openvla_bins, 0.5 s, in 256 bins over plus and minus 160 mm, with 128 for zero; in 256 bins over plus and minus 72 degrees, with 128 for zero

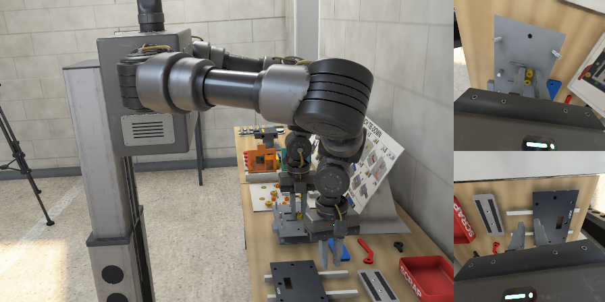R 233 248 919, 6 95 32, -98 11 -17, 19. L 216 180 1234, 6 95 32, 100 -6 -1, 19. Base. Camera 637, -6 -95 -32

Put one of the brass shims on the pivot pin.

128 128 128 128 128 128 45 105 108 176 128 128 128 43 128 128 128
